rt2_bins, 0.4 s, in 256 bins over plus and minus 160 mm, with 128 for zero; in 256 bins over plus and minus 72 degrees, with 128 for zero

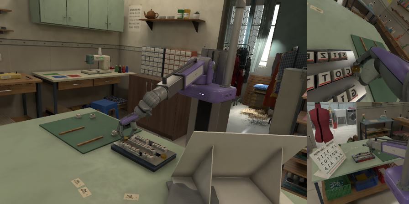R 744 81 46, 0 -1 -100, 79 -61 1, 16, tips 10 32 120, 25 62 122, 6 65 122, -8 28 64, -17 31 57. Base. Camera 1354 862 518, -68 -68 -27, -72 69 8

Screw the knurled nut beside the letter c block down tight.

0 128 128 130 128 128 147 201 128 126 128 128 130 128 129 131 128 128 128 127 128 128 128 128 128 128
